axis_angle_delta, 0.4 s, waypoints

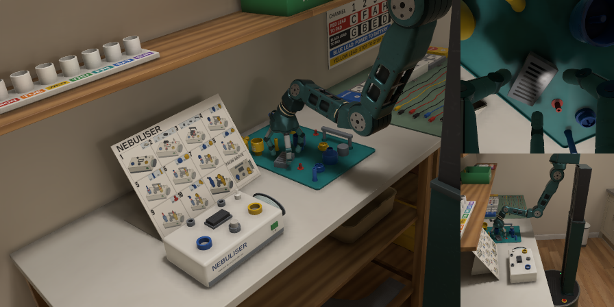R 541 54 41, 0 0 -100, -86 -51 0, 77, tips 0 -47 153, 40 23 153, -40 23 152. Base. Camera -641 886 827, 78 -41 -47, -52 -84 -13

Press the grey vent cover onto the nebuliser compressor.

position: 0.0 0.0 -1.8; rotation: 0.24 -0.97 -0.06 0.1; gripper: 6.7; thumb: 0.0 0.5 0.0; index: -0.4 -0.3 0.0; middle: 0.4 -0.2 0.0
base: 0.0 0.0 -0.1
